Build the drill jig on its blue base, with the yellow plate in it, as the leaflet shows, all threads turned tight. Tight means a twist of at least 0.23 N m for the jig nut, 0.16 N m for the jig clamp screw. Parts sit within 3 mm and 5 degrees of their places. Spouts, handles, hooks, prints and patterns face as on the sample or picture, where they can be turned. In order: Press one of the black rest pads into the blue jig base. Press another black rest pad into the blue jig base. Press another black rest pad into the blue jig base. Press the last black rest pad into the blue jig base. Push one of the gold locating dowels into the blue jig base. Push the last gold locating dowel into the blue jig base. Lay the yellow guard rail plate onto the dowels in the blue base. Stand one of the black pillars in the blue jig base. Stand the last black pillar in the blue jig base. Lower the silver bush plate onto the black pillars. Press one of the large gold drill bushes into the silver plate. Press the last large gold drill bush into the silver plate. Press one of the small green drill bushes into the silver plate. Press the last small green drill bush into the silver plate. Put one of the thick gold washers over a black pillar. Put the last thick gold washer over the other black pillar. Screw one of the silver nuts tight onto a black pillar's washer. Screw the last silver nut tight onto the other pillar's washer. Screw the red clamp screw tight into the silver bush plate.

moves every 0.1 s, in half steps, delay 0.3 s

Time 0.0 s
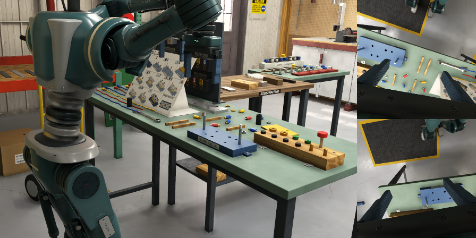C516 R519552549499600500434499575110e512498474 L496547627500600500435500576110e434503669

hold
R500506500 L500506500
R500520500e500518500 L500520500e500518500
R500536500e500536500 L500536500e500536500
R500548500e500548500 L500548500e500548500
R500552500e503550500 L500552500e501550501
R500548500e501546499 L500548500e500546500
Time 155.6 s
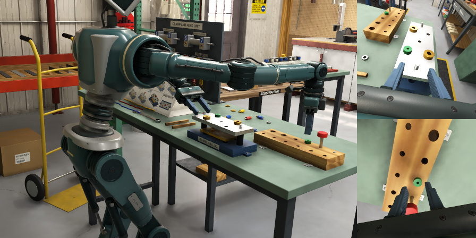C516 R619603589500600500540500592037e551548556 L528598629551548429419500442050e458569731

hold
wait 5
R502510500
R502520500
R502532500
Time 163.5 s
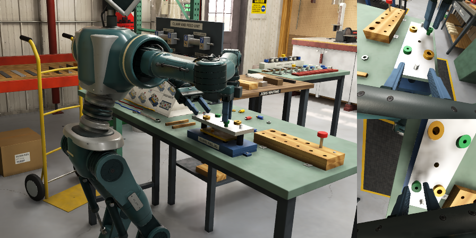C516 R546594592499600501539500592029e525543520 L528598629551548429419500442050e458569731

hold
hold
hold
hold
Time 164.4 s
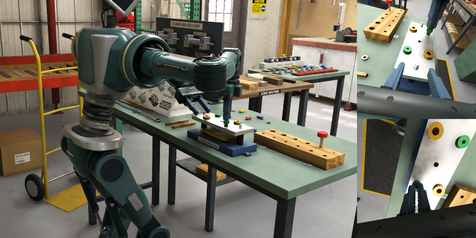C516 R546594592500600501539500592007e525543520 L528598629551548429419500442050e458569731

R500546498
R502546498
R500540498
R502542498
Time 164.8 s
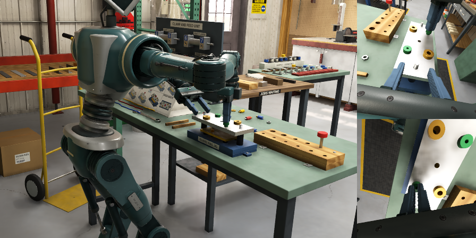C516 R546597593501600501539499592007e525543520 L527598629551548429419501442050e458569731

hold
hold
R502536500 L504508501
R502528500 L504494501
R502516500 L506470501
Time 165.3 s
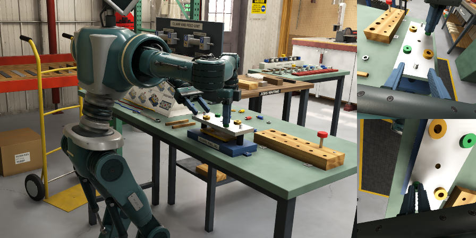C516 R546598592501600501539498592007e524543520 L527598629552548429419502442050e458570730

R502502500 L501444504
R500494500 L481438524505500505500
R500490500500508500500 L459444549511500508500e472432541
R500492500500540500500 L442466569515500512500e450428554
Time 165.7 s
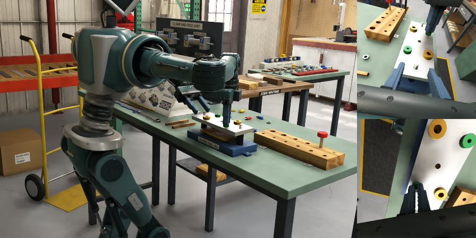C516 R546598593500600501539499592007e524543520 L527596629551550430419501442050e459568731

R500496500500578500500 L432484582516500514500
R500500500500598500500 L428498585518500515500
R500500500500602500500 L426500585518500513500
R500500500500602500500 L426500585518502513500
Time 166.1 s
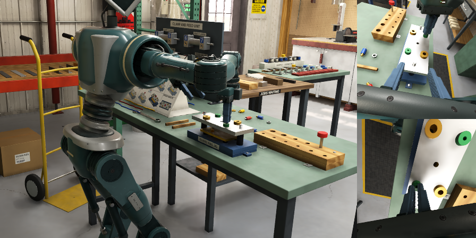C516 R546596592500600501550499587007e525543520 L520585638548557433419500442050e454555738

R500502500500602500500 L428500587518502515500
R500502500498602500500 L426500587520500515500
R500502500498602500500 L426500587520500515500e403472519
R500500500500602500500 L426500587518500515500e399474513
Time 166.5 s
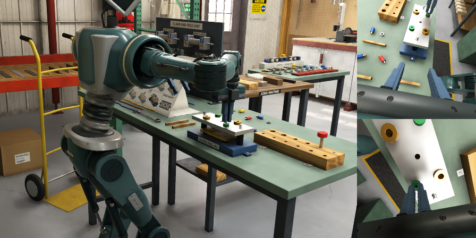C516 R546596592499600501594500534007e525543520 L505584655543569441419501442050e437547748

R500500500500602500500 L426500587518500515500
R500500500500602500500 L426500587518500515500
R500500500500602500500 L424500586520502515500
R500502500500600500500 L422500584520502515500
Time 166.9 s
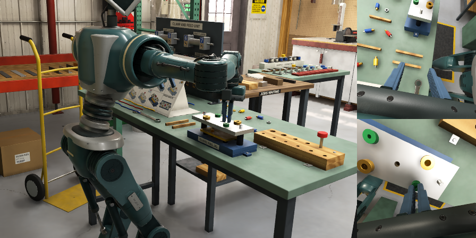C516 R546596592499600500592501462007e525543520 L490584673535580452419500441050e416542752

R500502500498602500500 L420498582518500515500
R500500500498602500500 L418498582518500515500
R500498502500596498500 L418498582520500515500
R503494506500566500500 L415498579520500515500
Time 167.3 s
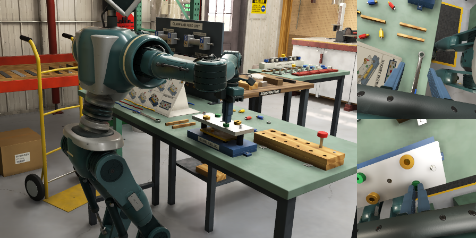C516 R546596592499600501544501410007e525543520 L474583691527589463419501442050e396541751

R510488514500532500500 L413498577520500515500
R523488527500518500500 L411498575518500515500
R535494541498524500533 L409498574520500517500
R543500554498532500500e557512554 L409496572520500517500e463504475
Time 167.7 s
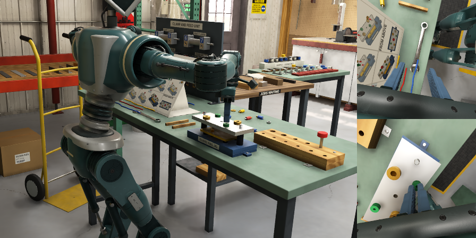C516 R546596593499600501481501402007e525543520 L457582707518595475419501442050e377542744

R550504563500536498500 L410496568518500515500
R553504568500538498500 L415496561517500510500
R550506565500538500500 L425498548515500510500
R552506566500538498500 L449498535511500510500
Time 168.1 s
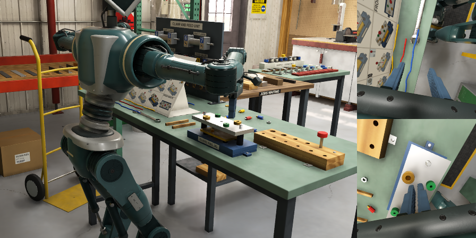C516 R552594601499600500465500406007e534546528 L439581722508599489419500442050e362544735

R554506566500538498500 L469500522507500507500
R552506566500538498500 L486500510
R551504568500540498500
R553506568498540498500
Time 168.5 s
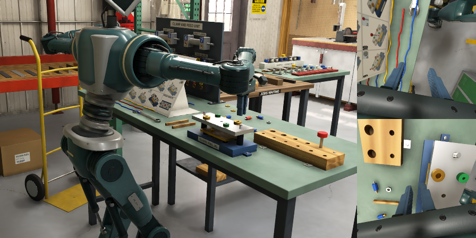C516 R563595615500600500440500420022e545548542 L424580732501600498419500442050e352547725

R552508566500538498500 L500502500
R552516566500538498500
R550526563500536498500
R543544552500530498500 L500500500
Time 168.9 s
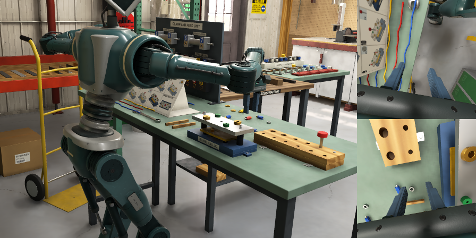C516 R574596629500600499420500440040e552550558 L422580734500600500419500442050e351547724

R531556537500522498500
R519550521500514498500
R507534507
R502518500
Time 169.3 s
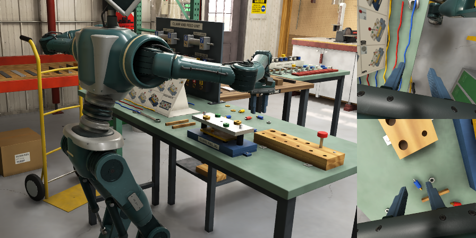C516 R584601642500600499407500462040e555553573 L422581734500600500419500442050e351547724

hold
hold
hold
hold
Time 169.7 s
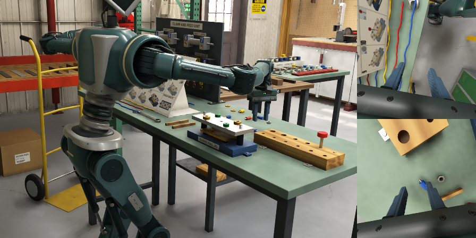C516 R587609645501600499405500468040e555556577 L422581734500600500419500442050e351547724

hold
R498500500
hold
R498500500
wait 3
B502503503
B504508508
B507515514
B510520520
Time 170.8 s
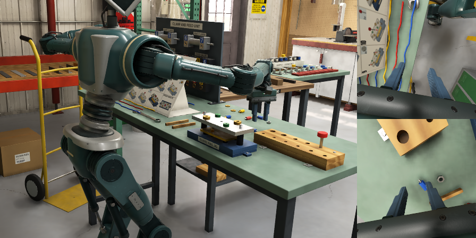C516 R586609644501600499405501468040e555556576 L422581734500600500419500442050e351547724

B513526525
B515530529
B516533532
B517535535
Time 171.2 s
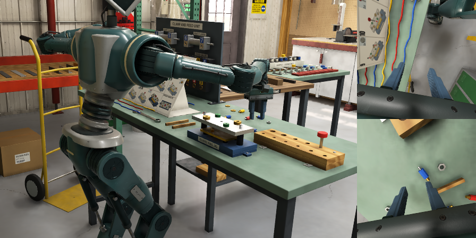C516 R584609656501600499407501465040e555556586 L417580739500600500421500439050e346547727

B518537536
B519538537
B518538537
B517536535
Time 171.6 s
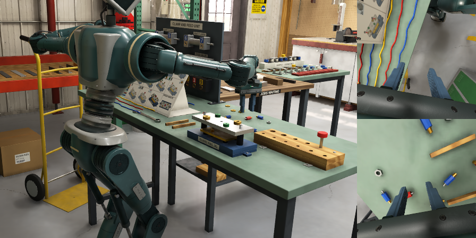C516 R578609684501600499410500456040e555556612 L404581751500600500427500432050e334547733

B516533532
B515530529
B513525525
B510520520
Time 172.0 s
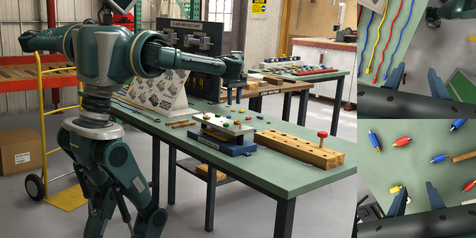C516 R567609716501600499415500447040e552556642 L387581765500600500434500425050e319547739

B507515515
B504509509
hold
hold
